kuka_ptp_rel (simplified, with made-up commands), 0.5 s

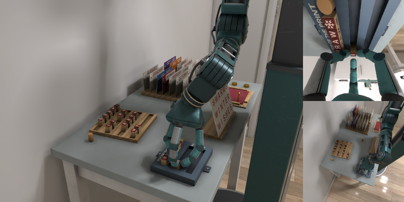R joints -105 3 83 -34 -87 -45, 48 376 43, -7 42 -90, -93 30 22, 19, tips 0 -19 152, 16 9 151, -14 8 151. Torso joints 825. Base. Camera -238 854 472, 55 -72 -43, -80 -60 -1

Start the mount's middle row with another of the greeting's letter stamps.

PTP_REL {A1 -0.23, A2 -0.34, A3 3.46, A4 0.04, A5 -2.71, A6 -1.55}
GRIP(24.6)
SET_thumb({thumb_x 0.0, thumb_y -2.6, thumb_z 0.2})
SET_index({index_x 1.0, index_y 0.3, index_z 0.2})
SET_middle({middle_x -1.0, middle_y 0.9, middle_z 0.0})
